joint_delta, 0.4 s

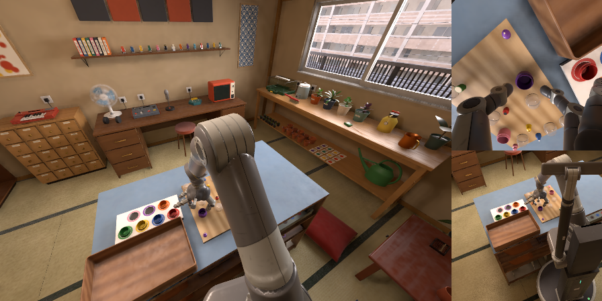R joints -19 31 -4 113 -5 40 -64, 540 139 94, 2 2 -100, 43 90 3, 54, tips 0 -39 176, 30 125 157, 0 37 178, -30 124 157. Torso joints 792. Base. Camera 24 135 855, 77 -20 -61, -25 -97 0

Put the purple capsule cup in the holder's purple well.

R503509501501503488501501t500499500i500499500m500500500r500500500 B500500500
